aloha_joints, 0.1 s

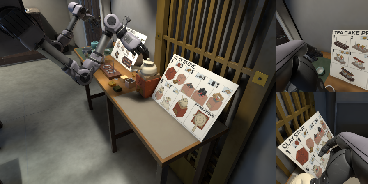R joints 30 11 110 -31 -107 93, 541 -438 298, 61 -7 -79, -18 -98 -6, 34, tips 15 12 125, 23 79 125, 5 43 74, -11 40 66, -27 37 59. L joints 39 -13 100 -22 -90 35, 645 209 294, 30 -24 -92, -82 -56 -12, 96, tips 15 12 123, 26 -105 124, 5 -106 125, -16 -106 122, -40 -102 103. Torso joints 778. Base. Camera -120 -1111 646, 57 62 -54, 73 -68 0
[0.685, -0.235, 1.737, -0.378, -1.577, 0.603, 1.00, 0.015, 0.012, 0.123, 0.026, -0.105, 0.124, 0.005, -0.106, 0.125, -0.016, -0.106, 0.122, -0.040, -0.102, 0.103, 0.530, 0.185, 1.916, -0.543, -1.876, 1.621, 0.35, 0.015, 0.012, 0.125, 0.023, 0.079, 0.125, 0.005, 0.043, 0.074, -0.011, 0.040, 0.066, -0.027, 0.037, 0.059, 0.778, 0.000, 0.000, 0.000]

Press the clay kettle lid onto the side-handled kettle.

[0.686, -0.234, 1.737, -0.376, -1.578, 0.604, 1.00, 0.015, 0.012, 0.123, 0.026, -0.105, 0.124, 0.005, -0.106, 0.125, -0.016, -0.106, 0.122, -0.040, -0.102, 0.103, 0.602, 0.141, 1.751, -0.530, -1.864, 1.631, 0.24, 0.015, 0.021, 0.125, 0.023, 0.074, 0.125, 0.005, 0.043, 0.073, -0.012, 0.040, 0.065, -0.027, 0.037, 0.059, 0.778, 0.000, 0.000, 0.000]
